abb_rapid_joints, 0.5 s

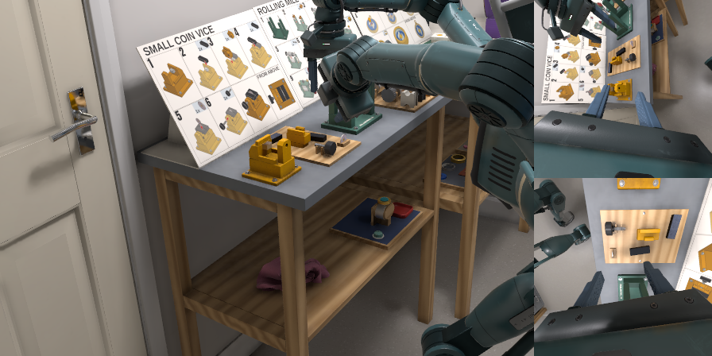R joints 144 55 -125 96 -60 98 -37, 427 -319 144, 0 2 -100, 95 -32 0, 70. L joints 146 30 -122 109 -24 29 -100, 417 -43 205, 22 -76 -61, -43 48 -76, 46. Torso joints 254. Base. Camera 404 1112 621, 11 -89 -44, -99 -10 -6
T_ROB_R: MoveAbsJ [143.6,55.1,-124.7,96.1,-60.3,98.3,-37.1], vmax, fine, tool0;
T_ROB_R: g_MoveTo 70.0;
T_ROB_L: MoveAbsJ [145.6,30.0,-121.6,109.0,-23.7,29.4,-100.5], vmax, fine, tool0;
T_ROB_L: g_MoveTo 45.9;
Set_torso [254.4];
Set_base [0.0,0.0,0.0];

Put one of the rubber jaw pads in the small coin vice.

T_ROB_R: MoveAbsJ [131.8,55.1,-123.7,90.5,-67.1,91.5,-38.0], vmax, fine, tool0;
T_ROB_L: MoveAbsJ [126.1,36.7,-121.6,131.3,-12.1,-26.3,-90.6], vmax, fine, tool0;
